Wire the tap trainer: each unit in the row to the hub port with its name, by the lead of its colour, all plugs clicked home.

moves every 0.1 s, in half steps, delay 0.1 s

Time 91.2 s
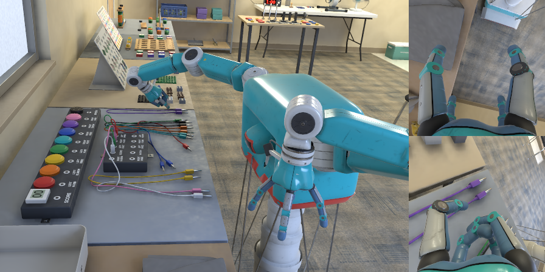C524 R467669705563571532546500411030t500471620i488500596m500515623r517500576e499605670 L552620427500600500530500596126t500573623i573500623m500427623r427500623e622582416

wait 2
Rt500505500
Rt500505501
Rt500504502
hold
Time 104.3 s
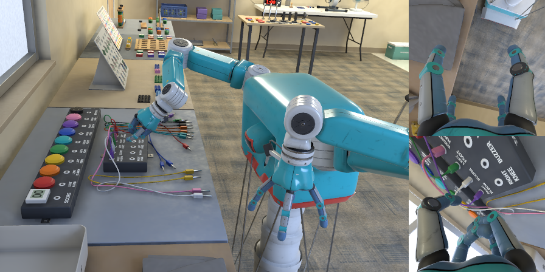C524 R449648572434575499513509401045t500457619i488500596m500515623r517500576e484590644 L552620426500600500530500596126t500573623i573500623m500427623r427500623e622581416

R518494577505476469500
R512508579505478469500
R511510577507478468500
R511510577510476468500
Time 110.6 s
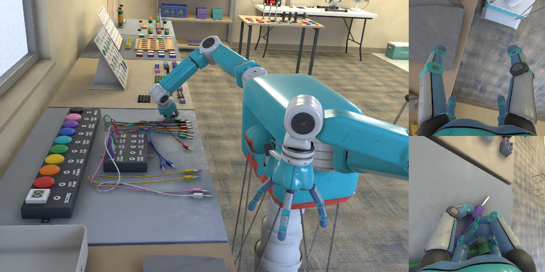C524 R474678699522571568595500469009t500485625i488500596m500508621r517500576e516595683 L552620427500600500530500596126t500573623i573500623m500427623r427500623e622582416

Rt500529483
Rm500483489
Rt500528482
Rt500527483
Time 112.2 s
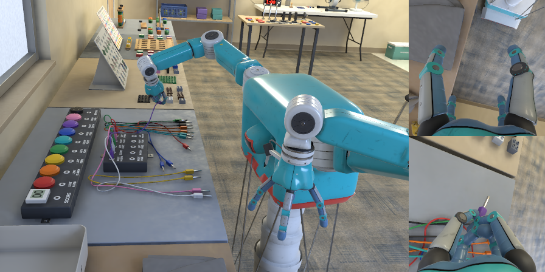C524 R458658688519587545592500460008t500497624i488500596m500518625r517500576e515589681 L552620427500600500530500595126t500573623i573500623m500427623r427500623e622582416

R438476461467512517500e474498482
R438476461469512519500
R438476461469512519500
R438476461470512520500
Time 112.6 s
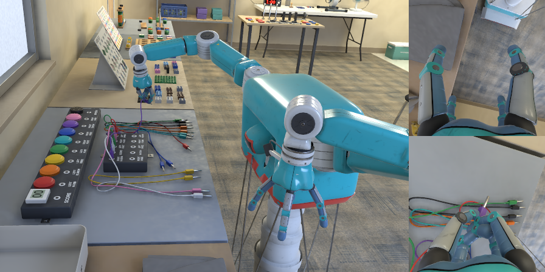C524 R444654678511597520588500452007t500497624i488500596m500518625r517500576e510589677 L552620427500600500530500596126t500573623i573500623m500427623r427500623e622582416

R438476461470512520500
R438476461471512522500
R438478461470512523500
R441478461473512523500
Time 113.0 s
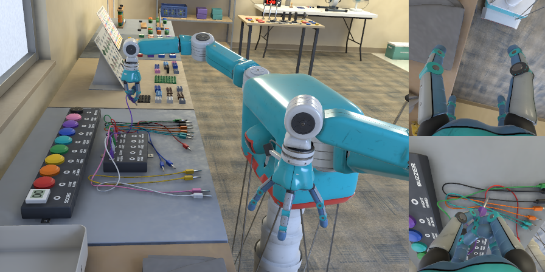C524 R430649668497600497583501444007t500497624i488500596m500518625r517500576e504590673 L552620427500600500530500596126t500573623i573500623m500427623r427500623e622582416

R439478460473512523500
R438476458471512525500
R439478460472512526500
R439478460474514525500e487510488
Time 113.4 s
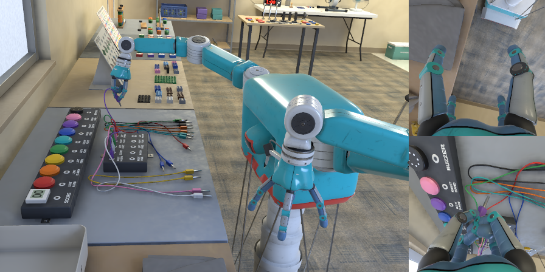C524 R417645659480595477577501437007t500497624i488500596m500518625r517500576e500593670 L552620427500600500530500596126t500573623i573500623m500427623r427500623e622582416

R439478460475514526500e484508487
R438478458475512526500e486512486
R438482458475512526500e486516486
R434502456478512527500
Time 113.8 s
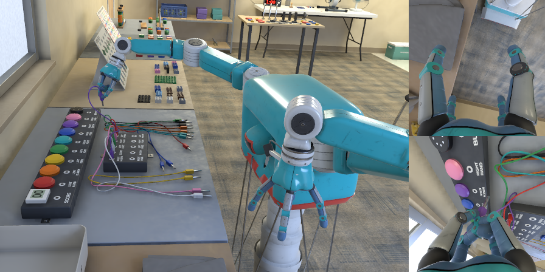C524 R403640649460584463571502429007t500497624i488500596m500518625r517500576e497596667 L552620427500600500530500595126t500573623i573500623m500427623r427500623e622582416

R435528458483510523500
R457558471489506515500
R482572489
R501556504
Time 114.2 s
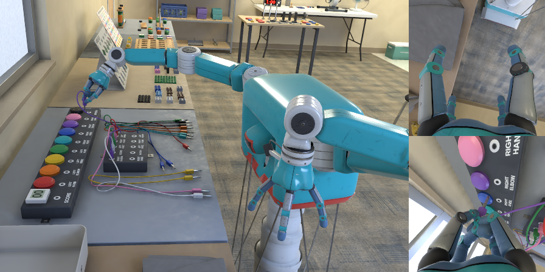C524 R390646640446571455565502424007t500497624i488500596m500518625r517500576e492603662 L552620427500600500530500595126t500573623i573500623m500427623r427500623e622582416

R506530510
R506510510
R504504507
R501500504
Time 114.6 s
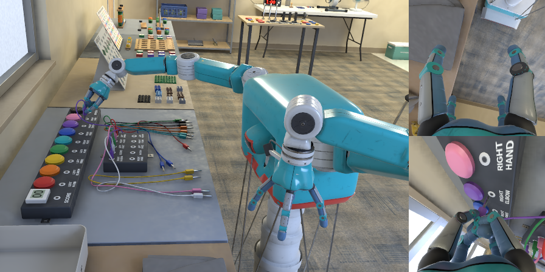C524 R391654642445571455565502424007t500497624i488500596m500518625r517500576e492608662 L552620427500600500530500596126t500573623i573500623m500427623r427500623e622582416

R501500502
hold
hold
hold
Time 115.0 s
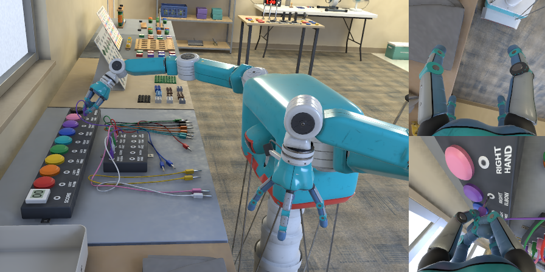C524 R391655642445571455565502424007t500497624i488500596m500518625r517500576e492609662 L552620427500600500530500596126t500573623i573500623m500427623r427500623e622582416

R497502500492500491500
R495508497484500485500
R494510490487500488500
R497510490
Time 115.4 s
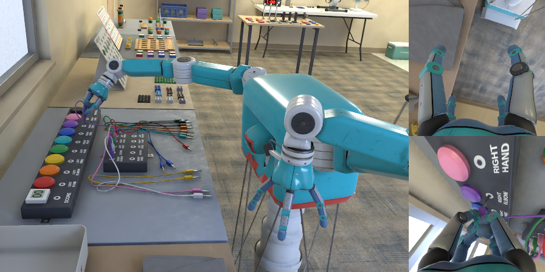C524 R390657642450571451565493424007t500497624i488500596m500518625r517500576e488611657 L552620427500600500530500595126t500573623i573500623m500427623r427500623e622582416

R499506493
R499508496
R500510497
R500510500
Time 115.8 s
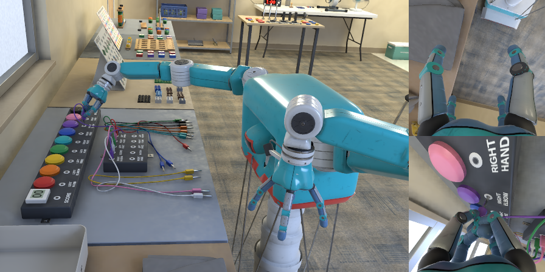C524 R389659640451571450565492424007t500497624i488500596m500518625r517500576e486613653 L552620427500600500530500595126t500573623i573500623m500427623r427500623e622582416

R503506503
R501504502
hold
hold
